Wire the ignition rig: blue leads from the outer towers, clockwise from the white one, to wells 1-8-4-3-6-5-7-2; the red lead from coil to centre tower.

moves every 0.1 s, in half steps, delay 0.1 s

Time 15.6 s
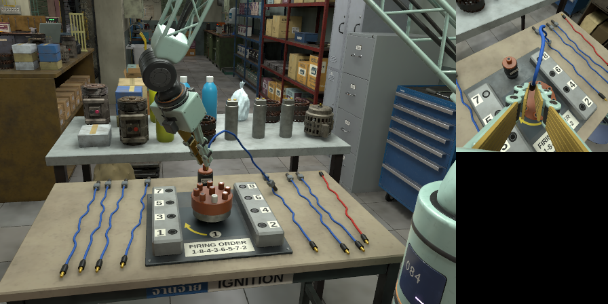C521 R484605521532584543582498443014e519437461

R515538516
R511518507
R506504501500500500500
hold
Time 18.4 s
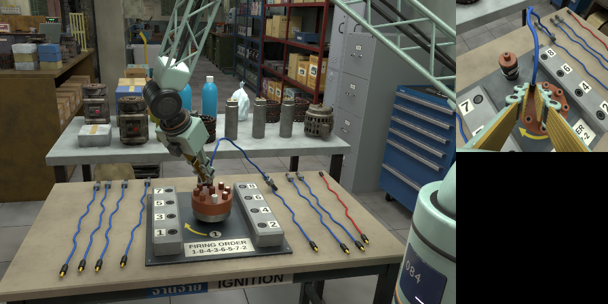C521 R486621525532583546582499443015e512447466

R499496498
R494476489
R487448480
R486418473498500501500
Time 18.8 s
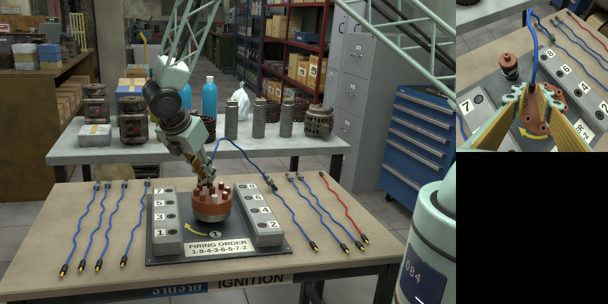C521 R485619525532583546583499444024e513446465

R497402477495500504500
R528402501488500507500
R557416527481502512520
R581440551477502513500
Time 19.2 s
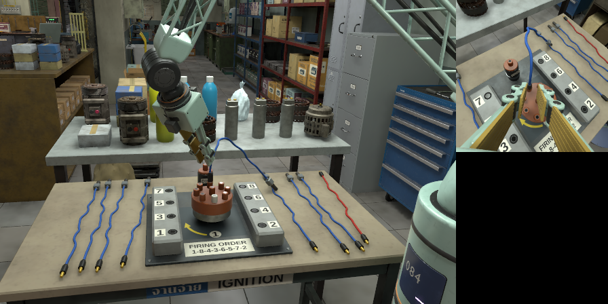C521 R485600521529585544583500444024e524431461

R588456561475502514500
R591472564477502513500
R591486564478502514500
R588508561478502514500
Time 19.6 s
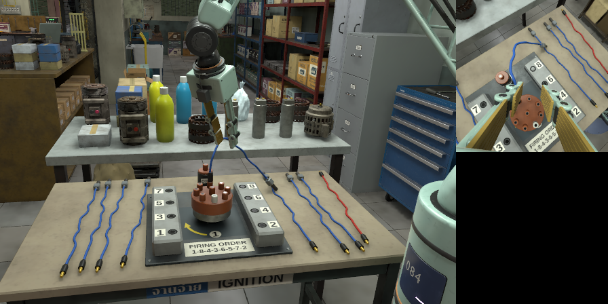C521 R503590532520594529583500444044e547416471

R589522562480502513500
R585544560479500512500
R579556555477500513500
R576568552478500514500
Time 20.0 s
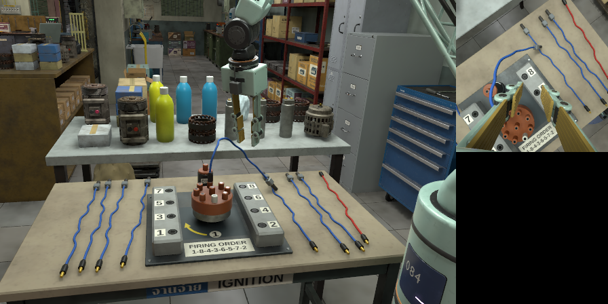C521 R521594545510599514582500443044e562414487

R574574552478500514500
R571576548480500516500
R569580550480500516500
R565584543481500515500
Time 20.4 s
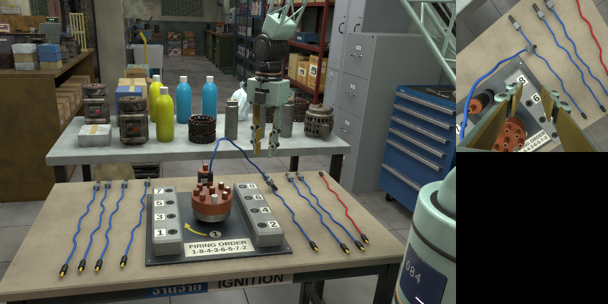C521 R536609556499600497582499443044e572423509

R557588537483500514500
R539586523489500509500
R517574509
R503544498
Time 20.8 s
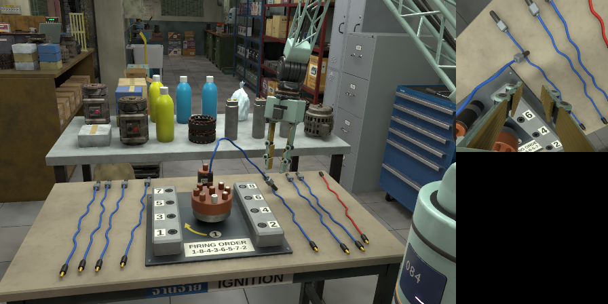C521 R548627564490598483582499443044e579438531

R499516496503500500500
R500500497
hold
hold
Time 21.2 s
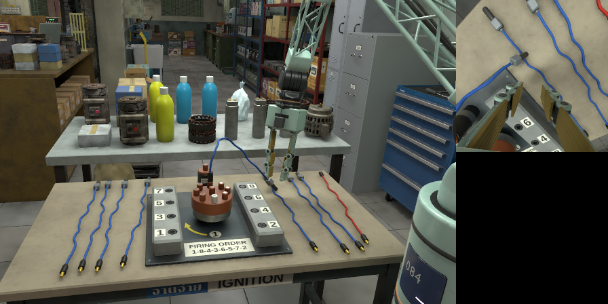C521 R548633563489598484582500443044e579442534

hold
R503478508
R511460517503496500500
R528450539507490505500
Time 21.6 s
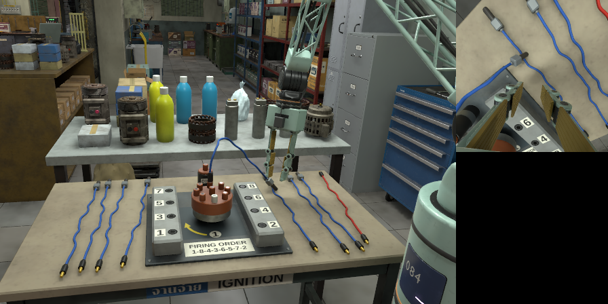C521 R549632564489598484582500443044e579441534

R544460562508484507500
R557472580509482508500
R558482584509484508500
R558488584510484510500
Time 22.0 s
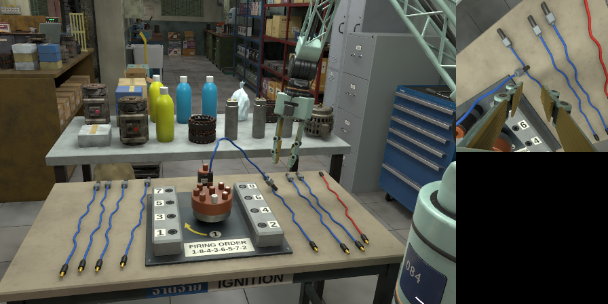C521 R557623576486598488587506452044e589436533

R557496582510482510500
R556506581510484510500
R548520577509486508500
R528538552507490505500
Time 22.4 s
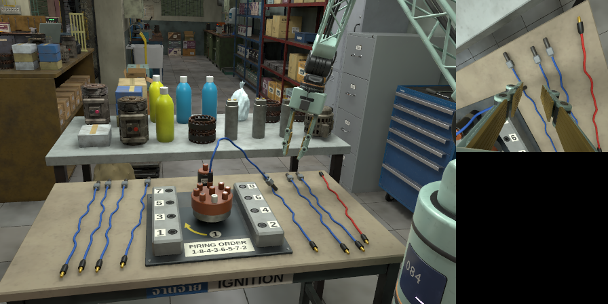C521 R569622593480598492592516464044e602439540

R507544522
R495532504
hold
hold
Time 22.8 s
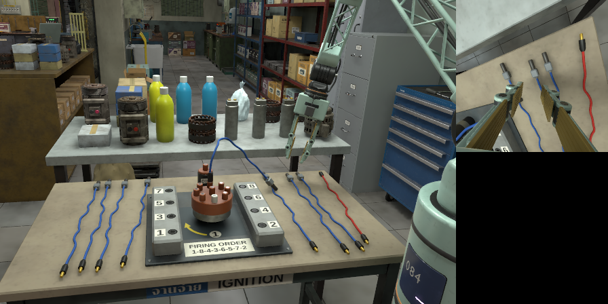C521 R572630600478597492593519469044e605446547

R499500498
hold
hold
R499480498501506494492
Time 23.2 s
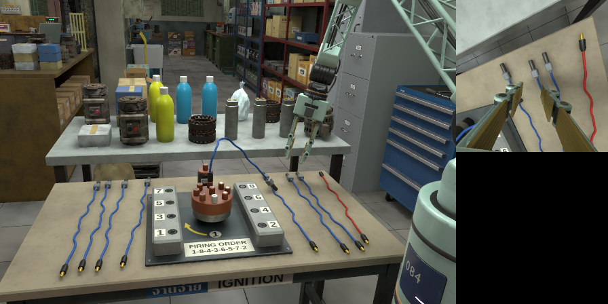C521 R572630600478597493593519468044e604446546

R493462498499512488500
R478458494496518482500
R464472493496522478500
R450484488493524475500
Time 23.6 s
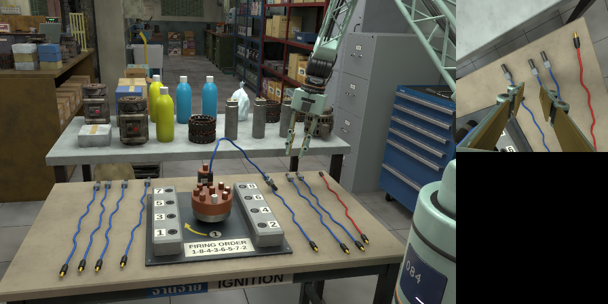C521 R570623599484598494591513461036e601442542

R445486485493526475500
R445494488490528475500
R446498486490528475500
R446500486489528476500
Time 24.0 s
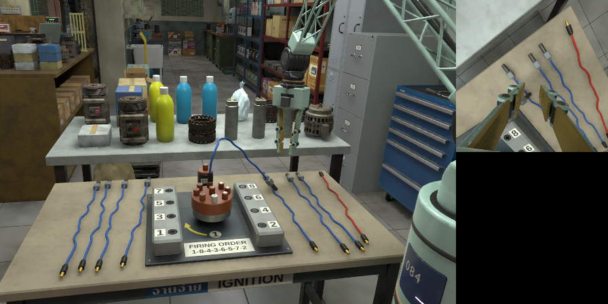C521 R559621597499600491583495444036e587443538

R446502486487530477500
R447506488487530480500
R448510485485528481500
R451516483485528481500
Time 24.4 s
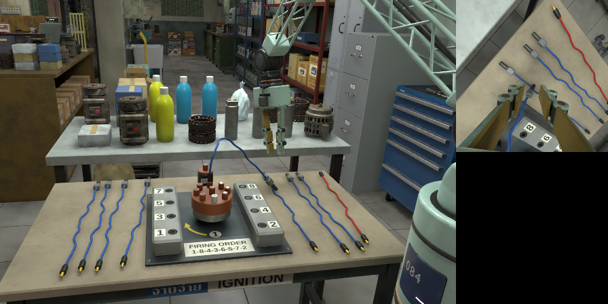C521 R548621594513597481567477429036e573451539

R455524482484528482500
R471536479486522488500
R488546479489514493500
R500536484
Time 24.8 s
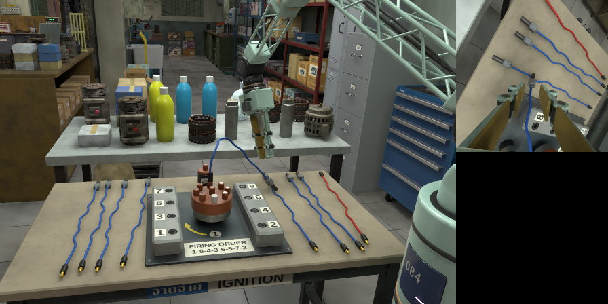C521 R539625590521592468549462422036e564465543

hold
R502502499
R500500500501502502500
R500502500
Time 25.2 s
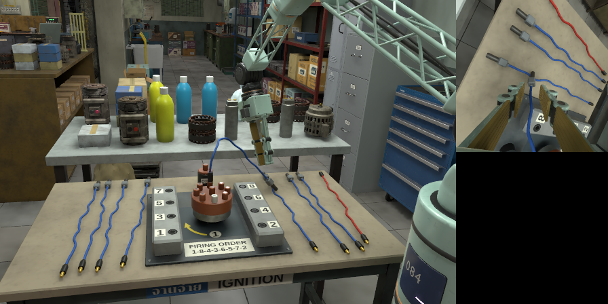C521 R539630588521591465547459421036e563469545

hold
R500502500
R505520493
R509542485497498500500
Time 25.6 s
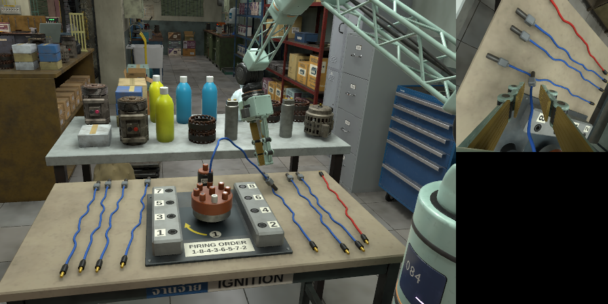C521 R539630588521592465546460421036e563469545

R513558477
R513560477
R513552477
R509542485
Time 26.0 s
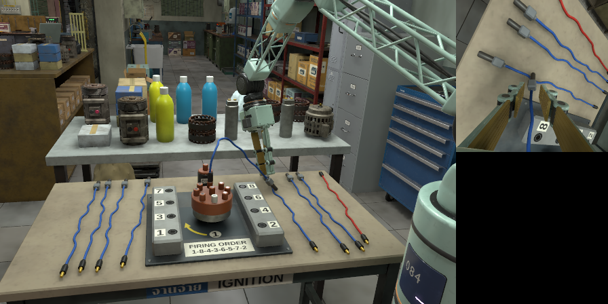C521 R542640584521591464546458422036e562474548

R505522491
hold
hold
R498498501500500500464
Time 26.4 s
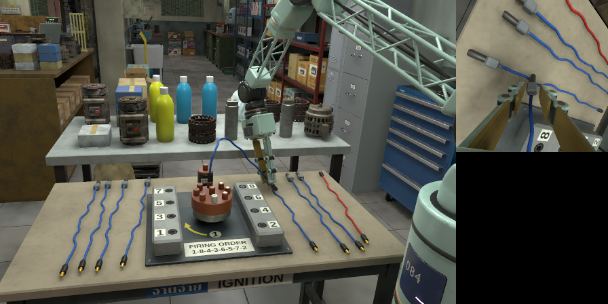C521 R543646582521591464546459422036e561476549

hold
R500500500
hold
hold
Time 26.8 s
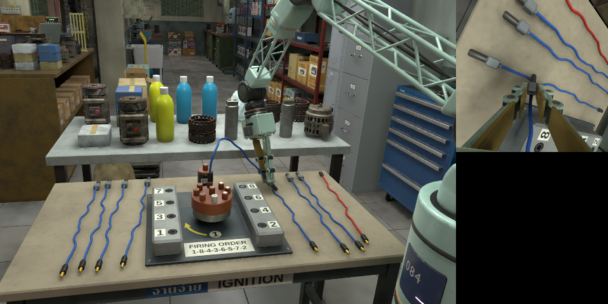C521 R543646582521591464547459422021e561476549

hold
hold
hold
R497474505
R492446503500500503500
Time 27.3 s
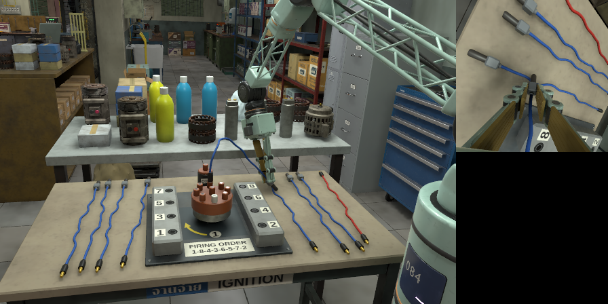C521 R543646582521591464546458422020e561476549

R485420487501496512500
R480418465501490524500
R477424444500488533500
R477436432498488537500
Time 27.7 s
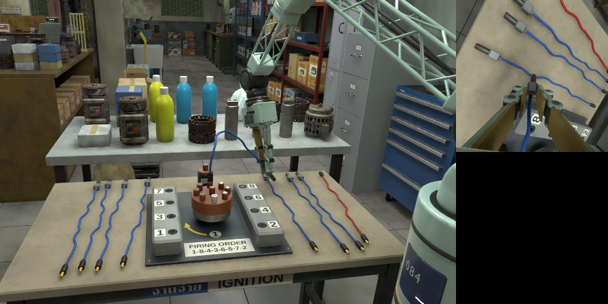C521 R540632579515593466553464423020e565463542

R475450423497490538500
R474454419495490539500
R475458416491490540500
R475462416489492541500
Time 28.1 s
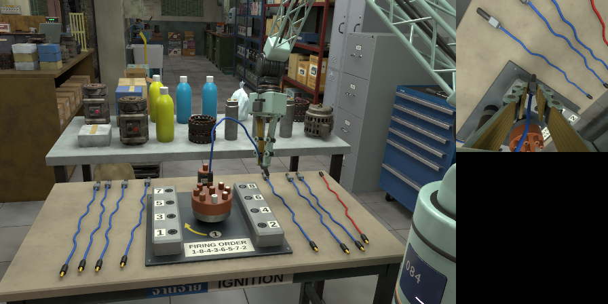C521 R535621564493595468566480428020e573443532

R471474414489494541500
R467488412488494540500
R464518422487496533500
R465544439489496524500
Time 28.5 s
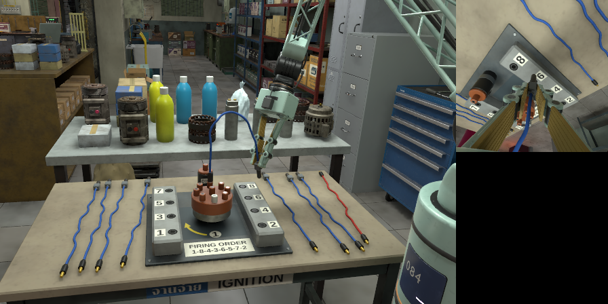C521 R529615546470588463574497432020e579436528

R474554460491498515500
R483550475
R491530489
hold
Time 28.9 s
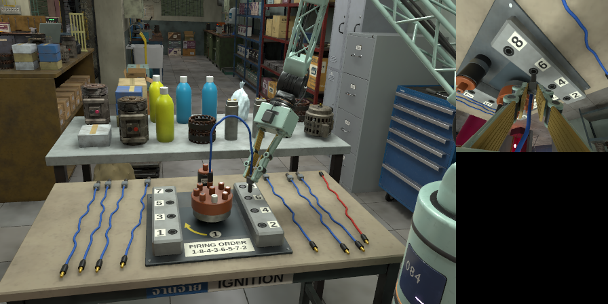C521 R524624536462582458575501434020e575444534

hold
hold
hold
R498504501501500502500
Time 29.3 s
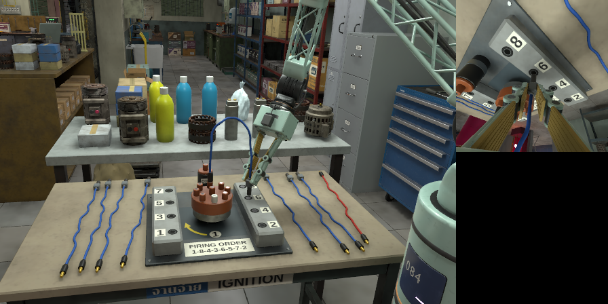C521 R523626536461582458575501433020e575445535

R498508501
R497510500501500502500
R499510498501500502500
R500510500
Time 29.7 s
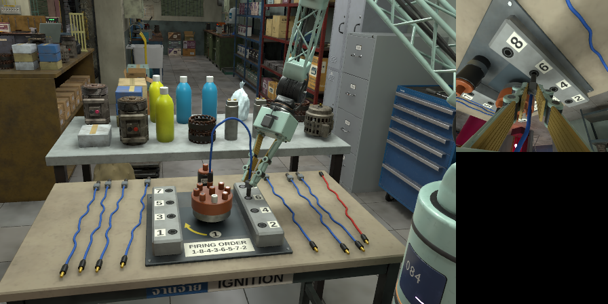C521 R523627536460582459575502434020e575446536

R500510500
R500510500
R500510500
R500510500
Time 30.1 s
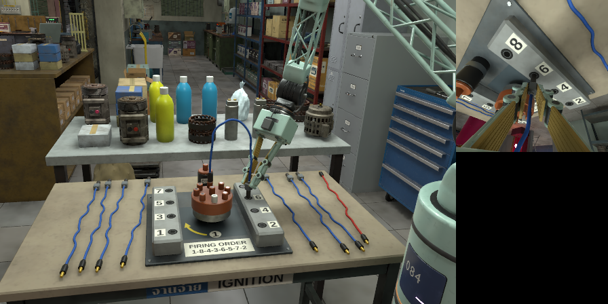C521 R523629536460582459575503434020e574448537

R499512498
hold
hold
R498500501
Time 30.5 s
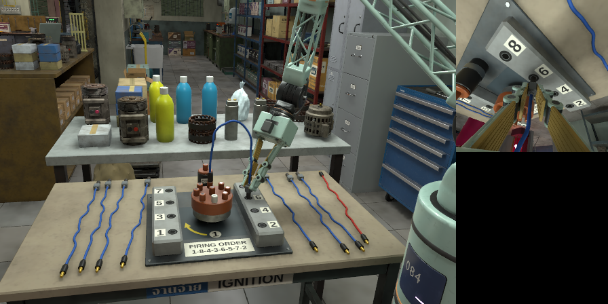C521 R523631536460582459575503433020e574449538

hold
hold
R500508500
R500514500
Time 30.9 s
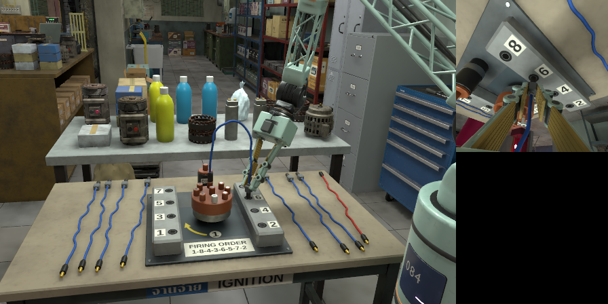C521 R523631536460582459575503434020e574450538

R498518501
R497522500
R496524498
R496524498504500499500
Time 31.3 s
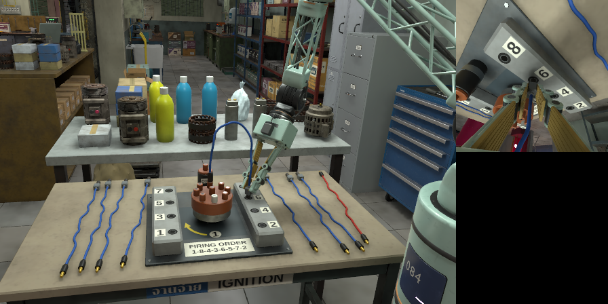C521 R523633536460582458575502434020e573452539

R495530497
R493534495503500498500
R492534496
R493532495502500499500
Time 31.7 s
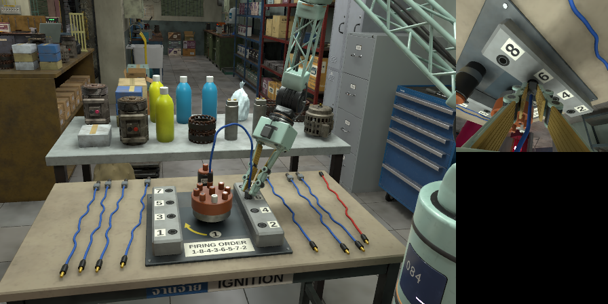C521 R523636536461583460575503434020e572453540

R495530497
R495528497
R496514498501500502500
R498500501500500503500
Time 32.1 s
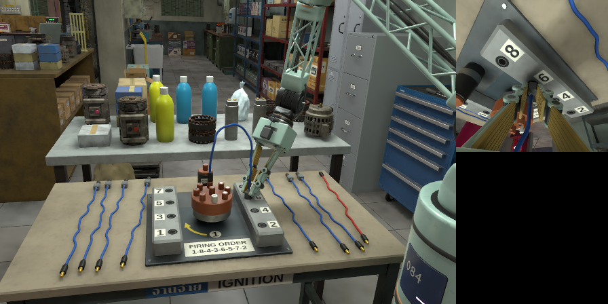C521 R523636536461582459575502434020e572454540

R498498501
hold
hold
R498498501500500503515
hold
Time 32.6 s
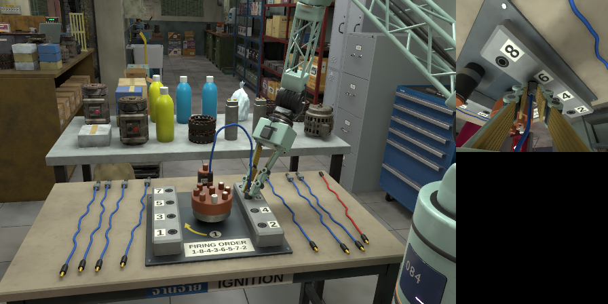C521 R523636536461582459575502434020e572454540

hold
hold
hold
hold
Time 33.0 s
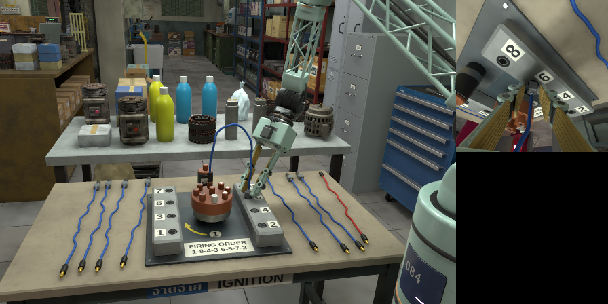C521 R523636536460582459575503434036e572454540

R507488505
R515466513
R527438525
R536418533
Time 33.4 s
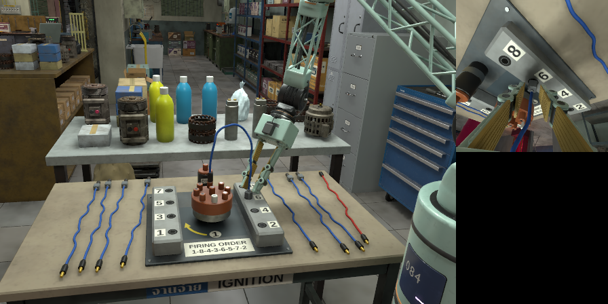C521 R525631538460582459575503433036e574452540

R550418537
R568432535
R565452505
R537464450
